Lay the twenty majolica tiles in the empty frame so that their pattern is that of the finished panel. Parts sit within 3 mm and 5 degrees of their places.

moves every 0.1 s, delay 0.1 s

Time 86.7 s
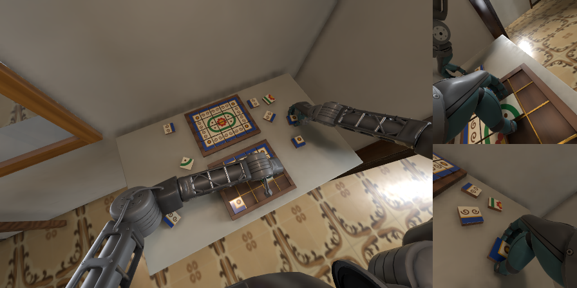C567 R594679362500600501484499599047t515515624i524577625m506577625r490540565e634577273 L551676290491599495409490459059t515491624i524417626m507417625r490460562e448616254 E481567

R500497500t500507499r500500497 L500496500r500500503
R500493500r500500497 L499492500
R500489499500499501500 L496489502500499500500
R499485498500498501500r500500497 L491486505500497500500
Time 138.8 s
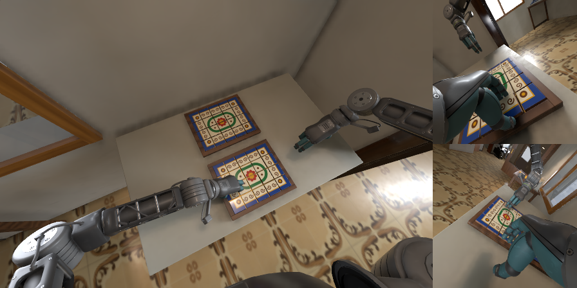C567 R588654316499600500409499458058t515510624i524583625m506583626r490540566e643568257 L513675273512599497409510460046t516484625i523423625m506423625r490458557e401617232 E481567

Lt500495499i500503500m500503500
Lt500498500i500501500m500501500
Lt500501500i500499500m500499500
Lt500504500i500497500m500497500
Lt500506500i500495500m500495500
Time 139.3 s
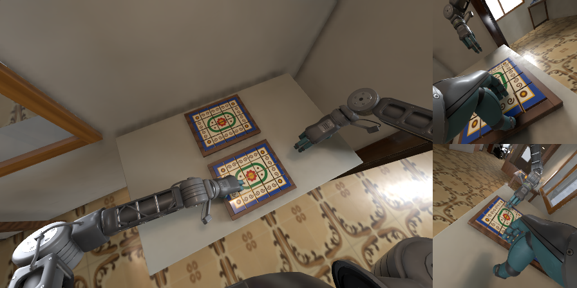C567 R588654316499600500409499458058t515510624i524583625m506583626r490540566e643568257 L513675273512599497409510460048t516485625i524421625m506422626r490458557e401617232 E481567

Lt500506500i500495500m500494500r500501504
Lt499506500i500497500r500501505
Lm500499500r500502506
L500500500r500501505
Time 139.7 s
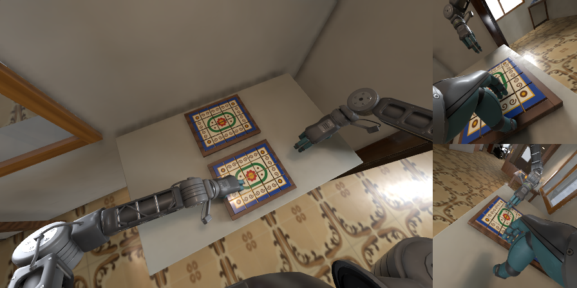C567 R588654316499600500409499458058t515510624i524583625m506583626r490540566e643568257 L513675273512599497409510460058t515489625i524416625m507416625r490459561e401617232 E481567

L500497500
L499493500
L495487500500500501500t500499500r500500501
L489483500t500498500
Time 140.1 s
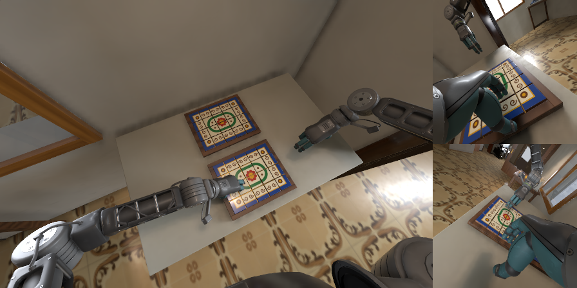C567 R588654316499600500409499458058t515510624i524583625m506583626r490540566e643568257 L512673272512599497409510460060t515492625i524416625m507417625r490460565e401616233 E481567

L481481501500500502500
L474482500501500503500
L467481500501500503500
L463481500501500504500
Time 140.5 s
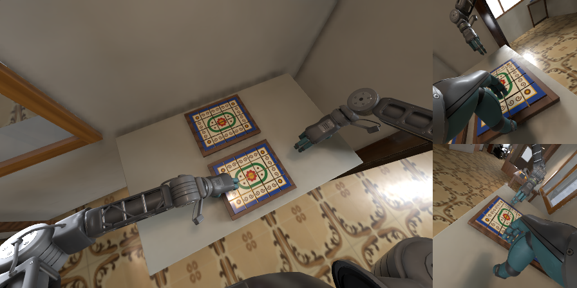C567 R588654316498600500409499458058t515510624i524583625m506583626r490540566e643568257 L505666273509600498409507460059t515490625i524416625m507417625r490460566e395611231 E481567

L463482500501500504500e476475487
L467484500500500504500
L472487500500500503500
L477489500500500503500
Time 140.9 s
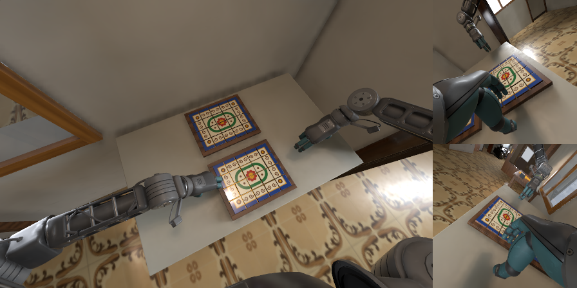C567 R588654316498600500409499458058t515510624i524583625m506583626r490540566e643568257 L489658273503600499409503460059t515490625i524416625m507417625r490460566e384600225 E481567

L483493500500500502500
L489495500
L495497500500500501500
hold
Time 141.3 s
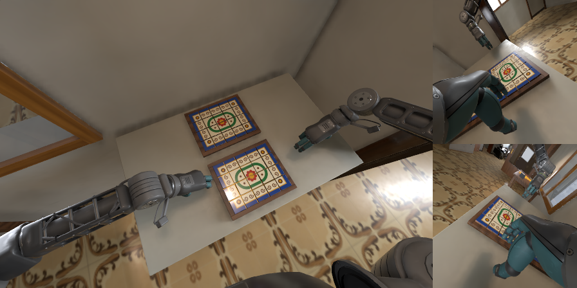C567 R588654316498600500409499458058t515510624i524583625m506583626r490540566e643568257 L481654273501600500408501460059t515490625i524416625m507417625r490460566e380596221 E481567

L500500501
hold
hold
hold
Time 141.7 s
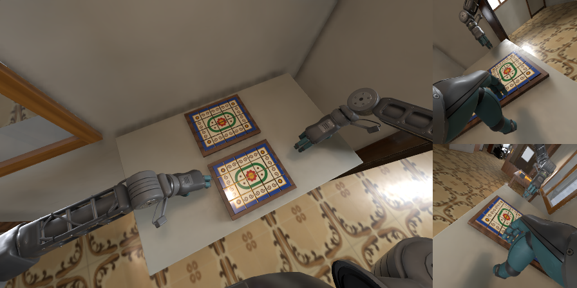C567 R588654316499600500409499458058t515510624i524583625m506583626r490540566e643568257 L480654273500600500408500460059t515490625i524416625m507417625r490460566e380596221 E481567

hold
hold
hold
hold
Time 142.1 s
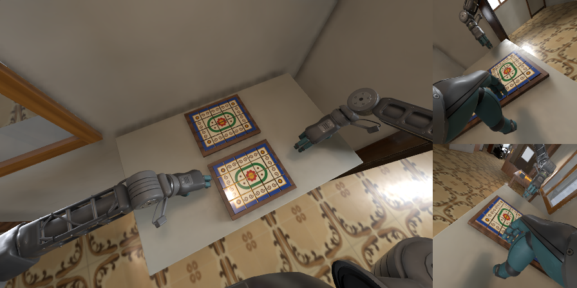C567 R588654316499600500409499458058t515510624i524583625m506583626r490540566e643568257 L480654273500600500409500460059t515490625i524416625m507417625r490460566e380596221 E481567

hold
hold
hold
hold
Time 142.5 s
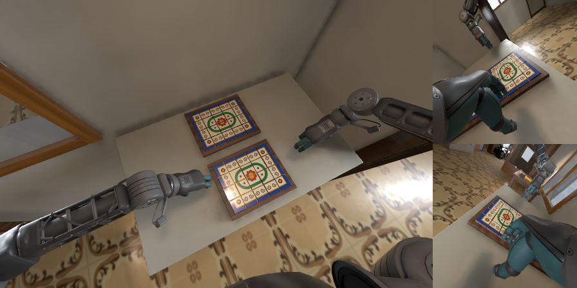C567 R588654316499600500409499458058t515510624i524583625m506583626r490540566e643568257 L480654273500600500409500460059t515490625i524416625m507417625r490460566e380596221 E481567

done
